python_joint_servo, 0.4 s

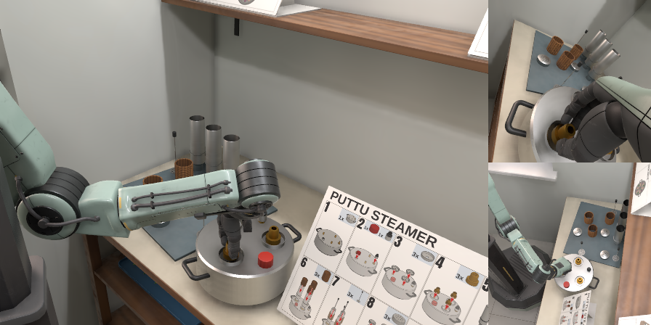R joints 110 19 85 38 -106 -89, 28 -479 140, -1 0 -100, 98 -19 -1, 24, tips 19 34 149, 31 78 150, 9 78 150, -14 49 80. Torso joints 827. Base. Camera -641 -213 752, 80 -35 -49, -38 -92 3
arm.servo_j([1.924, 0.323, 1.479, 0.661, -1.849, -1.560])
arm.gripper.move(0.024)
arm.move_thumb(0.019, 0.034, 0.149)
arm.move_index(0.031, 0.078, 0.150)
arm.move_middle(0.009, 0.078, 0.150)
arm.move_ring(-0.014, 0.049, 0.080)
torso.move(0.827)
base.move(0.000, 0.000, 0.000)

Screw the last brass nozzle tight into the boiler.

arm.servo_j([1.922, 0.325, 1.476, 0.660, -1.851, -1.566])
arm.gripper.move(0.016)
arm.move_thumb(0.019, 0.040, 0.149)
arm.move_index(0.031, 0.073, 0.150)
arm.move_middle(0.009, 0.073, 0.150)
